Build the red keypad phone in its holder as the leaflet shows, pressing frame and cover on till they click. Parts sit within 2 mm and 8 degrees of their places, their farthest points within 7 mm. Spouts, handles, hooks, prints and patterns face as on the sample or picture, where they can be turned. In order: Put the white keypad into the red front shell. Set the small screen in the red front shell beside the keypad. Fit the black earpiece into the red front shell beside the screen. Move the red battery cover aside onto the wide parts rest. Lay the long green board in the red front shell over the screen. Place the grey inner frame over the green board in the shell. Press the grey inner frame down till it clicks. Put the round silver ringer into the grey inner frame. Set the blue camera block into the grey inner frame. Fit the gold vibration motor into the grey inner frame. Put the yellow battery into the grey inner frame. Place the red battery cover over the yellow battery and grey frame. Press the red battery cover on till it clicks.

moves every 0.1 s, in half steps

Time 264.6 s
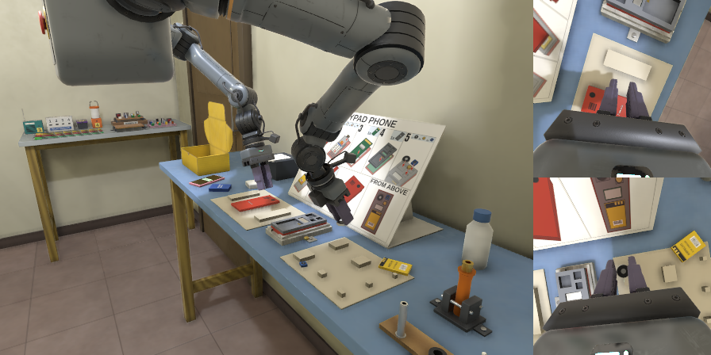C517 R547595468546586522550495414023e545493393 L497592519523593472423500436020e429479565

R445498592500476509500e485504562
R447500589500476509500e483504561
R454502576499478507500e484502551
R463504563501482506500e484504542
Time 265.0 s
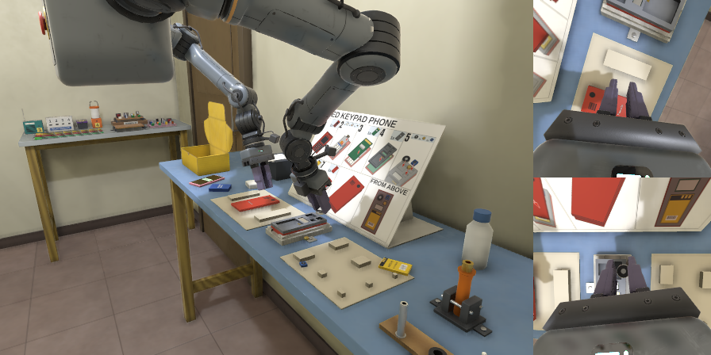C517 R536595486536589528565498424023e541494407 L497592519523593472423500436020e429479565

R472510546500486504500
R481516533500488504500
R485518524500492504500
R490516515499494503500
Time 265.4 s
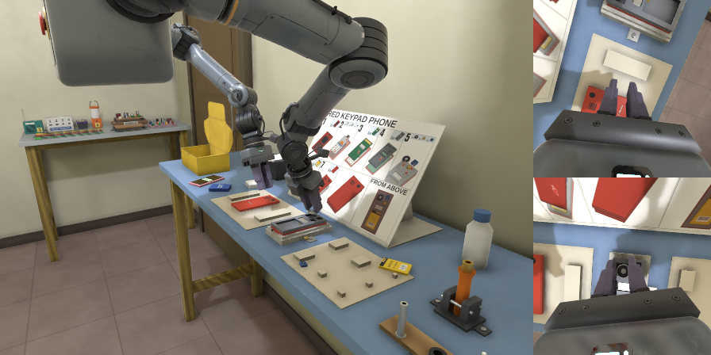C517 R532599493531590531570500429023e538495412 L497592519523593472423500436020e429479565

R495508507500496500500
R500502500
hold
hold
hold
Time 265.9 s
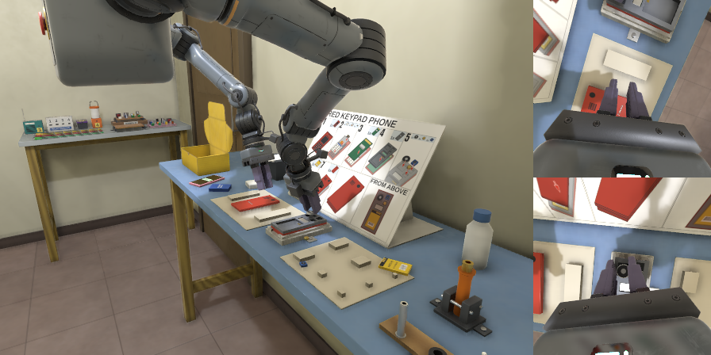C517 R531599493531590531571500430023e538496413 L497592519523593472423500436020e429479565

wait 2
R500504500
R500508500
R499510498
R500508500
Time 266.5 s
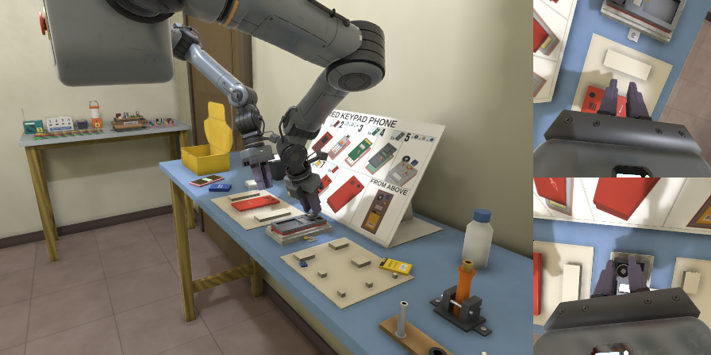C517 R531601493531590531571500430023e537496413 L497592519523593472423500436020e429479565

R502506504
R503504505502500499500
R501502502509500491500
R499500498515500485500
